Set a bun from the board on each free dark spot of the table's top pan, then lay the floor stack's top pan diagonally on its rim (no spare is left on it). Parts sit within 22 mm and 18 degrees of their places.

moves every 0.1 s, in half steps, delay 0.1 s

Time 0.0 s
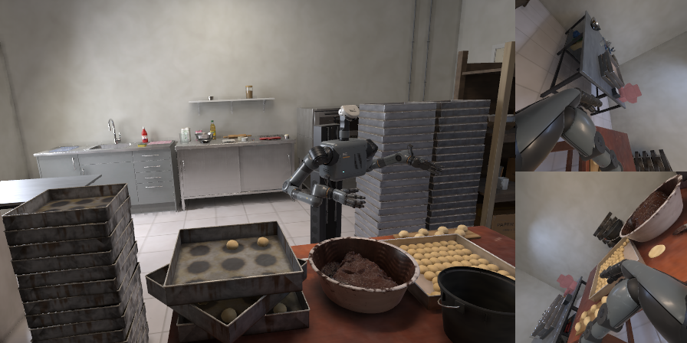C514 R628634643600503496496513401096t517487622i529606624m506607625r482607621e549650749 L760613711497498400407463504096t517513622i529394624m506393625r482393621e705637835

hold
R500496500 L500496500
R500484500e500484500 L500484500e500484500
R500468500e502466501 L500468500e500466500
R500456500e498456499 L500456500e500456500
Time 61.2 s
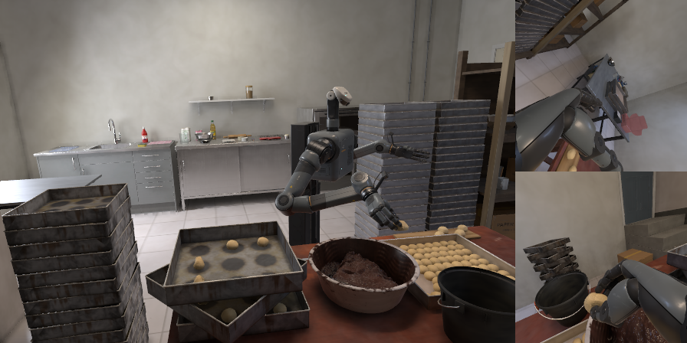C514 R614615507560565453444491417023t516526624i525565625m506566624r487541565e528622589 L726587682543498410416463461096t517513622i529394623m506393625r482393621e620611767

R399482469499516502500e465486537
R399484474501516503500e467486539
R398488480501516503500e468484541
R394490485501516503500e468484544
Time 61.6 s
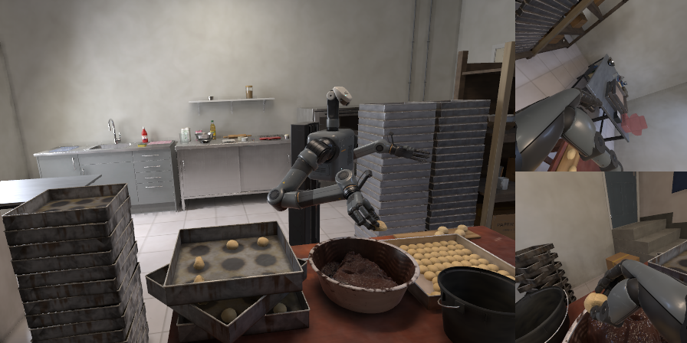C514 R592611500553566447436491424023t516526624i525565625m506566624r487541565e519618597 L726587682543498410416463461096t517513622i529394623m506393625r482393621e620610767

R394490489502516504500e470484545
R395492495505516503500e473484544
R394494501505514503500e475482548
R394496505504514505500e479482550
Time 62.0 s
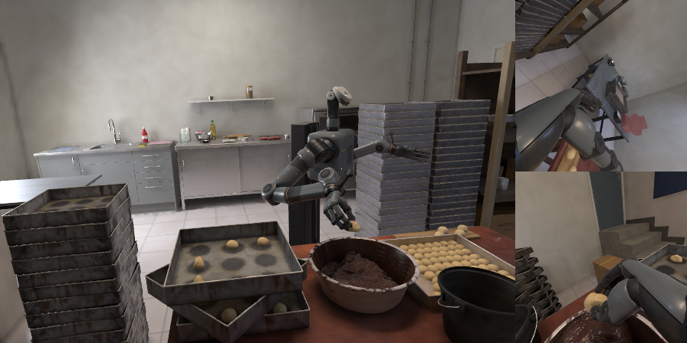C514 R569610498546568443428491432023t516526624i525565625m506566624r487541565e513615607 L726587682543498410416463461096t517513622i529394623m506393625r482393621e620610767

R394498508506516506500e481480547
R394498508507516507500e481478542
R393498510507514507500e485482540
R394498513507514507500e496496537
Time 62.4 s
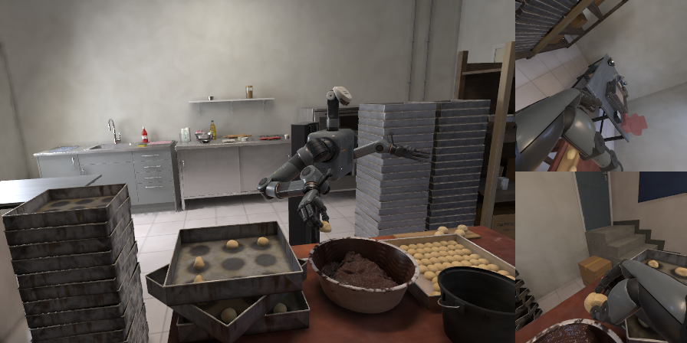C514 R545609500537573442421491439023t516526624i525565625m506566624r487541565e508610617 L726587682543498410416463461096t517513622i529394623m506393625r482393621e620610767

R394498517510514506500e513514529
R395500518512514507500e511512523
R396502521512514507500e511512516
R395500523514514508500e502502515
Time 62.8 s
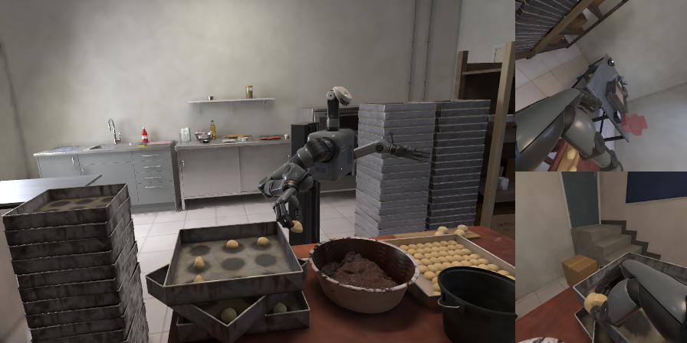C514 R522609503528578445416492446023t516526624i525565625m506566624r487541565e509611624 L726587682543498410416463461096t517513622i529394623m506393625r482393621e620610767

R397500526514514508500e501500510
R396500528516514508500e501500505
R399502532516512508500e495494504
R399500535518512509500e498498499
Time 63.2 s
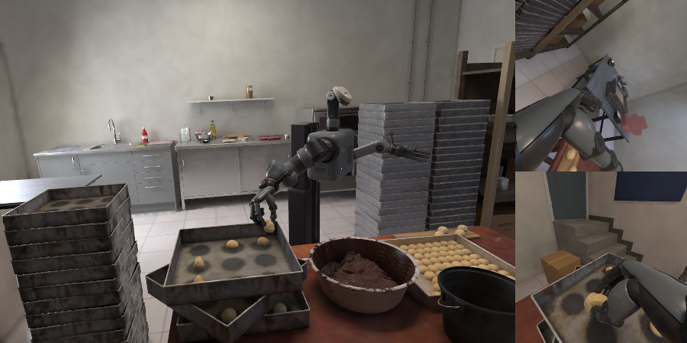C514 R499610510519585452411494454023t516526624i525565625m506566624r487541565e510612626 L726587682543498410416463461096t517513622i529394623m506393625r482393621e620610767

R399502535519512507500e493492496
R402502534519512507500e494492491
R401506536519512507500e496496488
R401514536517512506500
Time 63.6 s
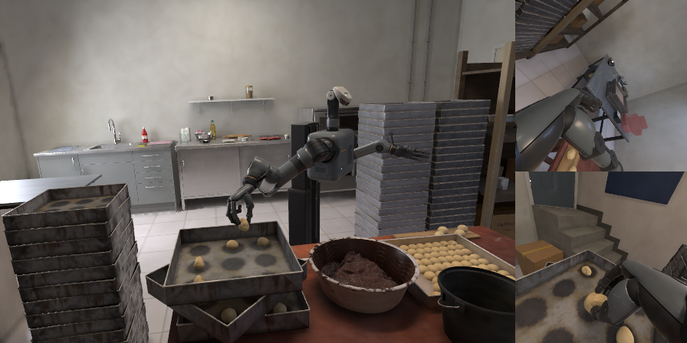C514 R477611518511592463408495461023t516526624i525565625m506566624r487541565e508610626 L726587682543498410416463461096t517513622i529394623m506393625r482393621e620610767

R402524534516512505500
R405532533514512504500e495494497
R409544534511512505500e506510490
R416556531510512503500
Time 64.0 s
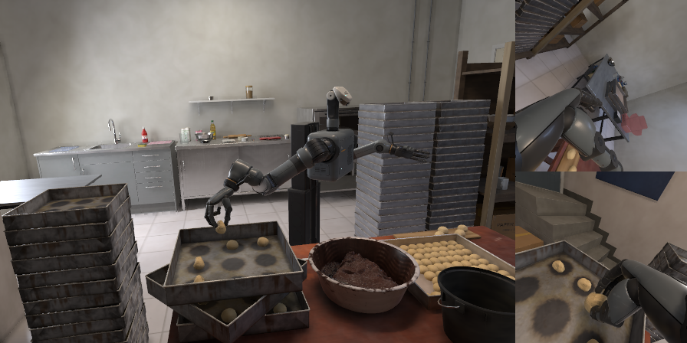C514 R458616524506596472406497467023t516526624i525565625m506566624r487541565e507608625 L726587682543498410416463461096t517513622i529394623m506393625r482393621e620610767

R420564528508510502500
R425564527505508503500
R442564523503508502500
R463560515
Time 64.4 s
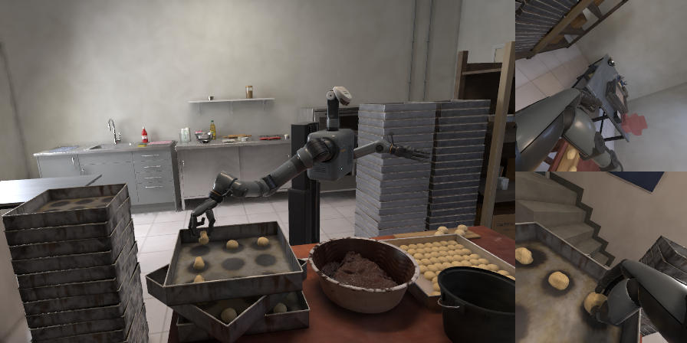C514 R439631532503598479403497474023t517526624i525565625m506566624r487541565e507609623 L726587682543498410416463461096t517513622i529394623m506393625r482393621e620610767

R482552506502502501500
R493540503
R497522501
R500508500
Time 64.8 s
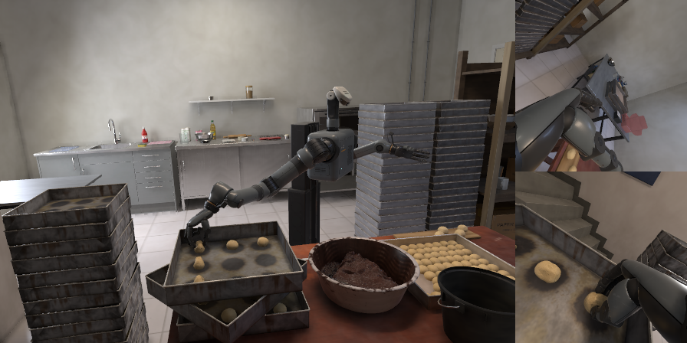C514 R435640533503598480403498476023t516526624i525565625m506566624r487541565e509611623 L726587682543498410416463461096t517513622i529394623m506393625r482393621e620610767

hold
hold
Rr500500501
R501500498t500496500i500505501m500505501
R501498498t500486500i501516501m500515501
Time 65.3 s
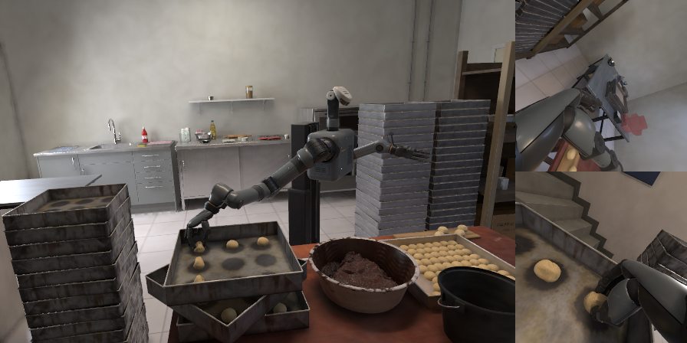C514 R435641533502598479403497476023t516526624i525565625m506566624r487541565e509611623 L726587682543498410416463461096t517513622i529394623m506393625r482393621e620610767

R500496500t500480500i502522500m500521500r500500501
R500494500t500483499i502517499m500517499
R500488500i501509499
R509464496
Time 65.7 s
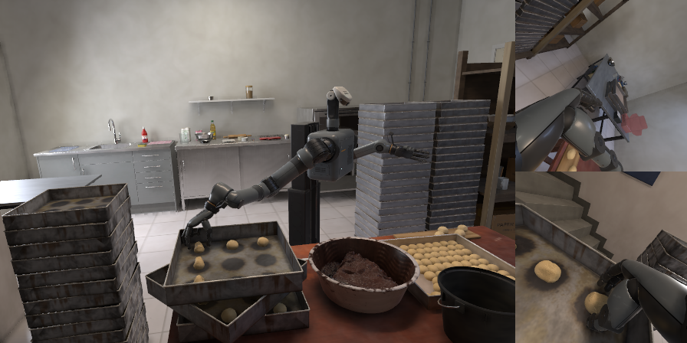C514 R435640533502598480403497476061t516508624i527586625m506586625r487541567e509611623 L726587682543498410416463461096t517513622i529394623m506393625r482393621e620610767

R521436492497498501500
R545424483496496500500
R568428476494494499500
R582434470494492499500e501500503
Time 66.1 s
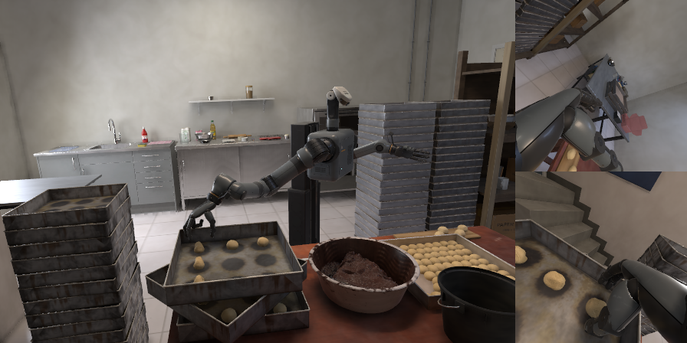C514 R438631532502598478403497475068t516505623i527589625m506589624r487541567e508610623 L726587682543498410416463461096t517513622i529394623m506393625r482393621e620610767

R587442469492490498500e500502500
R591450466489490498500e507510497
R595460467486490496500e512518491
R602472464484490495500e520524491
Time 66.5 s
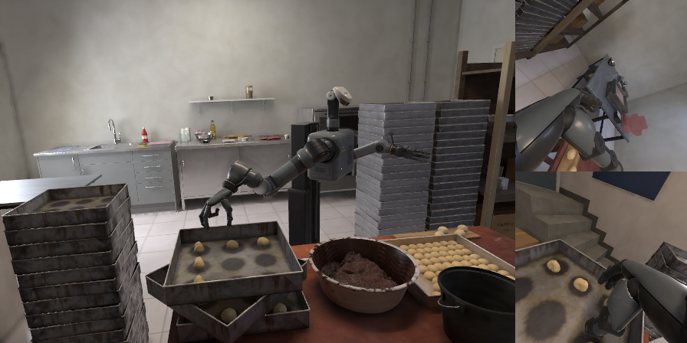C514 R459616524505596471405495469068t516505623i527589625m506589624r487541567e509611623 L726587682543498410416463461096t517513622i529394623m506393625r482393621e620611767

R603482462483488494500e524530491
R603490462481488493500e529534492
R602496464479490492500e532536494
R602498464479490492500e535534493
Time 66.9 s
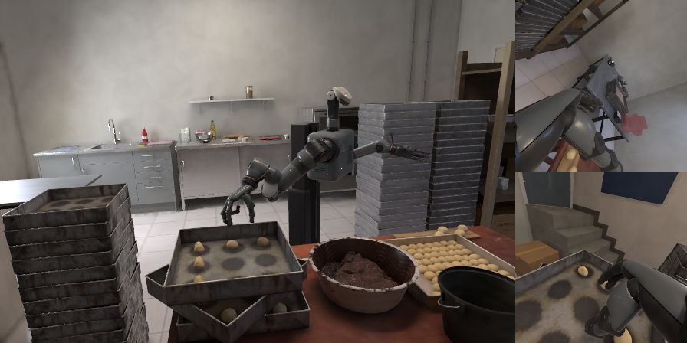C514 R478611517510592461407494463068t516505623i527589625m506589624r487541567e514617621 L726587682543498410416463461096t517513622i529394623m506393625r482393621e620611767

R601498465479488492500
R605498466481488493500
R606500469484488492500
R604498472484488492500e534526490
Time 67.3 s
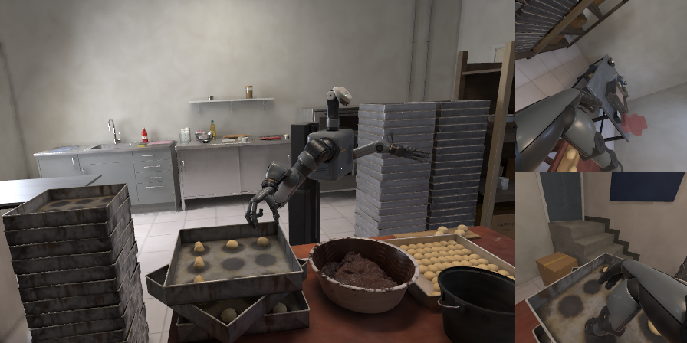C514 R504610508519583447411492456068t516505623i527589625m506589624r487541567e522625619 L726587682543498410416463461096t517513622i529394623m506393625r482393621e620611767

R604500475485488493500e533522492
R605500477487488494500e533522488
R606500480488488493500e534522486
R609500482490488494500e537522485
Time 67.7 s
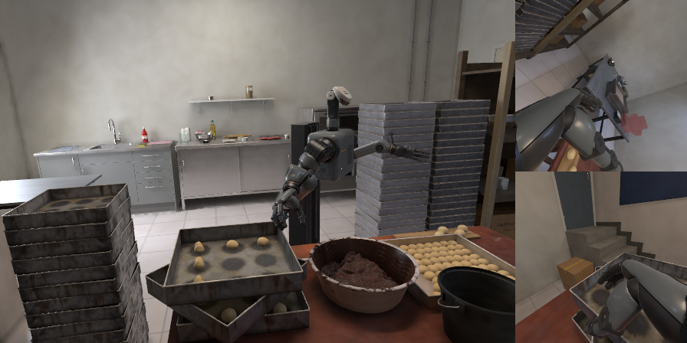C514 R527610502527576441414491449068t516505623i527589625m506589624r487541567e529630617 L726587682543498410416463461096t517513622i529394623m506393625r482393621e620610767

R608500484490488494500e535518484
R609502487491486495500e535516484
R608502488491486495500e535516484
R606502492493488496500e535514481
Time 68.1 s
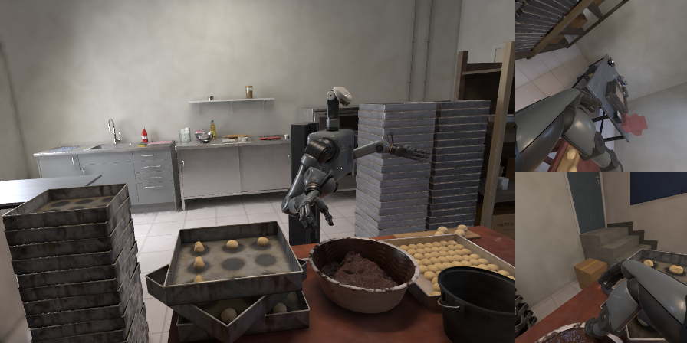C514 R551610499536570438419490442068t516505623i527589625m506589624r487541567e537634613 L726587682543498410416463461096t517513622i529394623m506393625r482393621e620611767

R608504496496488495500e535512481
R610506499496486495500e535510484
R608508503496486495500e529508487
R609510510496486495500e519504488
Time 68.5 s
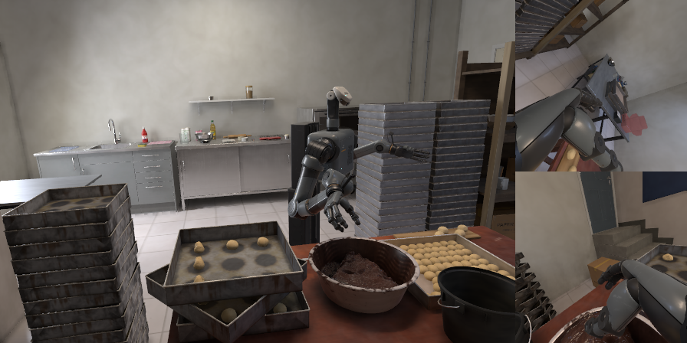C514 R572610498542566438423490437068t516505623i527589625m506589624r487541567e545637610 L726587682543498410416463461096t517513622i529394623m506393625r482393621e620611767

R606510515497486498500e513502489
R606514522498486499500e512502488
R605518527499486497500e517504492
R601520531499486497500e524508498
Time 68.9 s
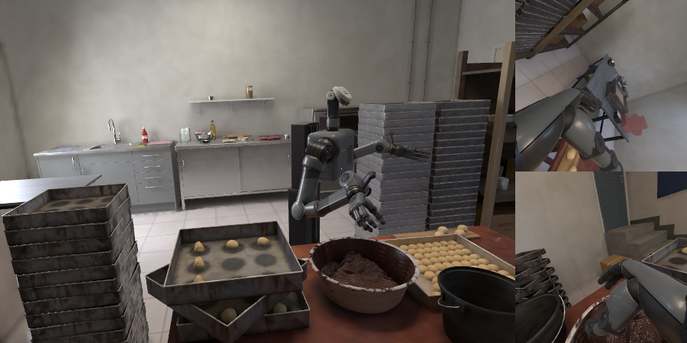C514 R596612501550564441430490430068t516505623i527589625m506589624r487541567e549638607 L726587682543498410416463461096t517513622i529394623m506393625r482393621e620610767

R601520538500486500500e531508503
R599524544502486501500e519504495
R598524546503486499500e512500488
R592528549502486501500e510500487
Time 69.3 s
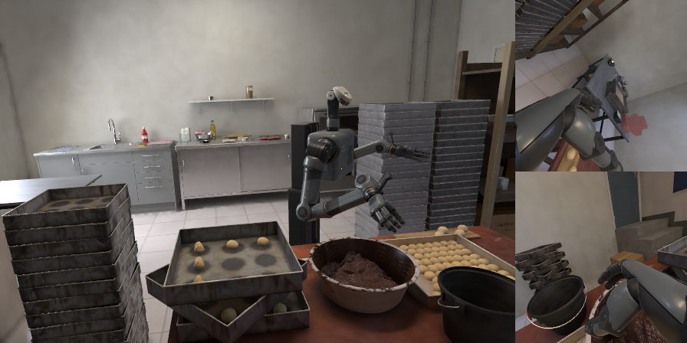C514 R621617510556564447438490422068t516505623i527589625m506589624r487541567e554639606 L726587682543498410416463461096t517513622i529394623m506393625r482393621e620611767

R589528554502488501500e516502496
R587532560502488501500e523506505
R584532563503486502500e519504500
R580532568503486502500e514502492
